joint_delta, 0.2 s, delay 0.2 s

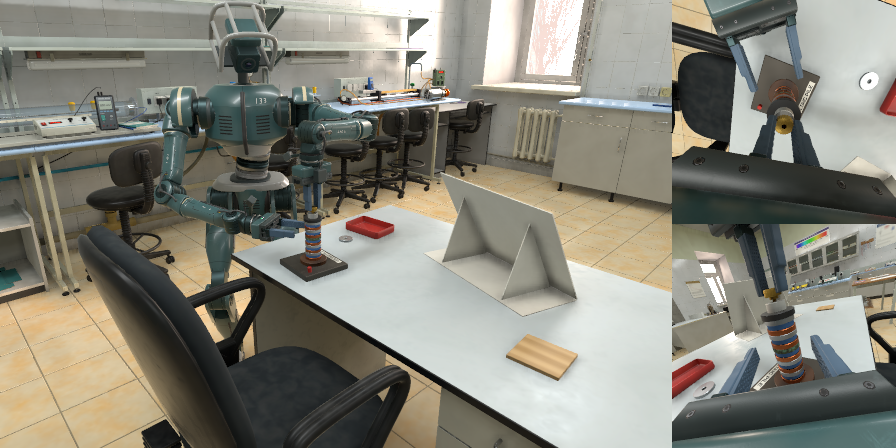R joints 34 8 -59 73 -41 15 -106, 520 154 114, 43 90 1, 90 -43 0, 72. L joints 85 36 -82 80 85 -95 -101, 543 203 195, 0 1 -100, -59 81 1, 22. Torso joints 373. Base. Camera 1824 99 618, -93 12 -35, 13 99 0

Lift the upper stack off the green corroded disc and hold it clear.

R530393526364493530466500 L495499508499496495987478 B500500500
